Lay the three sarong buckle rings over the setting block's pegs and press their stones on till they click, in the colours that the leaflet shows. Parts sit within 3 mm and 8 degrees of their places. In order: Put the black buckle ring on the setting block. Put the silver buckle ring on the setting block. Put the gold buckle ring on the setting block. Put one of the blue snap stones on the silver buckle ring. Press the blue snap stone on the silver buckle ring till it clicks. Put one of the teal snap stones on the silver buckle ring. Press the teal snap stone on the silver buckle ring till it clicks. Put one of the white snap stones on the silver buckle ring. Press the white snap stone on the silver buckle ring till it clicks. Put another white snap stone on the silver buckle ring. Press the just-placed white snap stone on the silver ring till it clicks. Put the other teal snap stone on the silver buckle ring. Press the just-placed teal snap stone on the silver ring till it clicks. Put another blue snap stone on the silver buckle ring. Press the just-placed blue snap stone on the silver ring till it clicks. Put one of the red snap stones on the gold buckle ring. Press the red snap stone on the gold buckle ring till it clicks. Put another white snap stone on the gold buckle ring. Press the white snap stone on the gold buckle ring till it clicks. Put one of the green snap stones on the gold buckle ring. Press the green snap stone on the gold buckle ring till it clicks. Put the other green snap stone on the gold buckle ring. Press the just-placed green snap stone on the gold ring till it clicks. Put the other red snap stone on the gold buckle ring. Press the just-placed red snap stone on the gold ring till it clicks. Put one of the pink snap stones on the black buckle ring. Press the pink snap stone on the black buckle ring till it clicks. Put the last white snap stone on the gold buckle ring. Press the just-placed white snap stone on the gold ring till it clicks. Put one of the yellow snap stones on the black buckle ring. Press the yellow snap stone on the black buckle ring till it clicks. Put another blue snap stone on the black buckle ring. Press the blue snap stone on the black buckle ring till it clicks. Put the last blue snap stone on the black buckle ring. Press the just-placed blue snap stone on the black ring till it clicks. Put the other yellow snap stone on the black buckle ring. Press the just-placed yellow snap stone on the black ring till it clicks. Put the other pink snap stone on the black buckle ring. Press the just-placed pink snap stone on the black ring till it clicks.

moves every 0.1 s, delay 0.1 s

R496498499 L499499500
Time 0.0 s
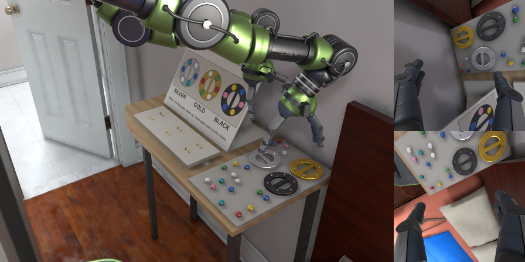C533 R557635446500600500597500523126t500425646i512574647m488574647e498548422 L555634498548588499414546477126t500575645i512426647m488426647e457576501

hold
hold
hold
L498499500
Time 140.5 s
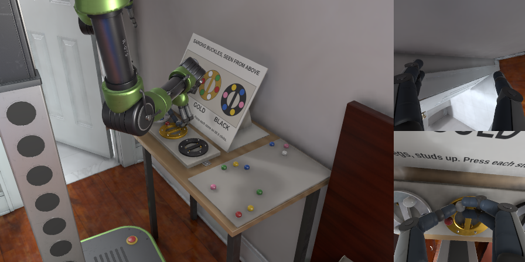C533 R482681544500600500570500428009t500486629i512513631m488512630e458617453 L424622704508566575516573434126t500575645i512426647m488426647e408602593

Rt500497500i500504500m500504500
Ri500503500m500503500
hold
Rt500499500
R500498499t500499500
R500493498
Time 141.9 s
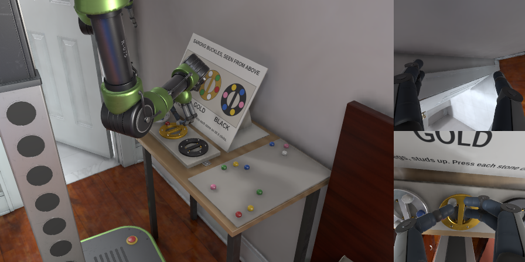C533 R485677541500600500570500428016t500483629i512516631m488516631e457617451 L424622704508566575516573434126t500575645i512426647m488426647e408602593

R500514498
R500513497t500499502
Rt500497504
R501510496
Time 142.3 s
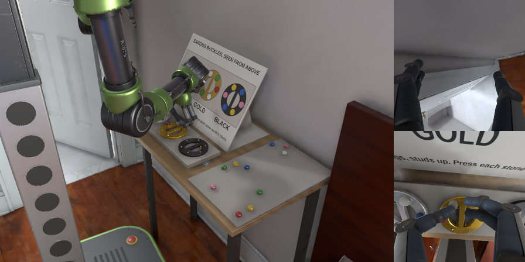C533 R484679541500600501570501428013t500486625i512516631m488516631e458617451 L424622704509566575516573434126t500575645i512426647m488426647e408602593

Rt500495506
Rt500494507
Rt500494508
R501507496t500489508i500503499m500503500
R501501496t500488508
R503494493t500487508
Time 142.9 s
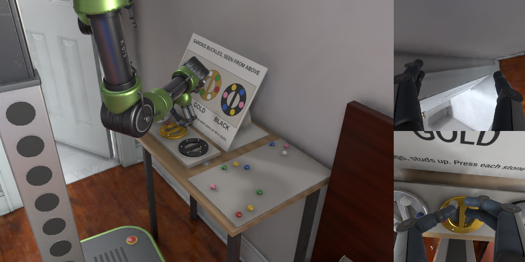C533 R485679541500600501570501428015t500485627i512517631m488517631e458617451 L424622704509566575516573434126t500575645i512426647m488426647e408602593

R506488488t500487508
R512486477t500489506
R520486464499502499500
R528489451t500504497
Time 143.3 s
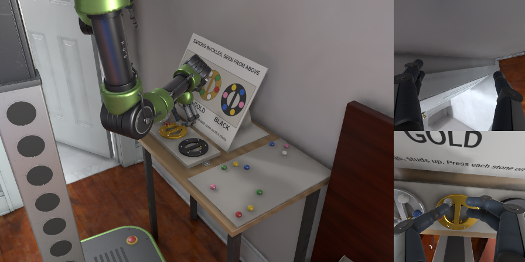C533 R487675537500600500570500428029t500472635i512519630m488519631e456617448 L424622704508566575516573434126t500575645i512426647m488426647e408602593

R533493442500502500500t500507495
R537497438500502500500t500507495
R538499437500503500500t500504497
R538500437
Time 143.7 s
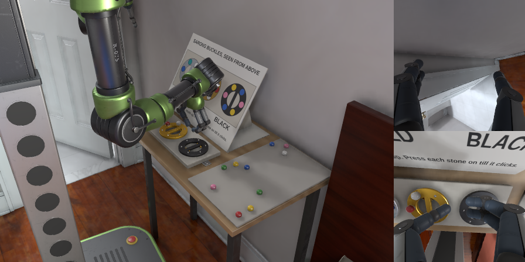C533 R498673519500600501568501427023t500478630i512519630m488519631e451617441 L424622704509566575516573434126t500575645i512426647m488426647e408602593

R538500437499503500500
R537501438
R535503441499502499500
R530508448
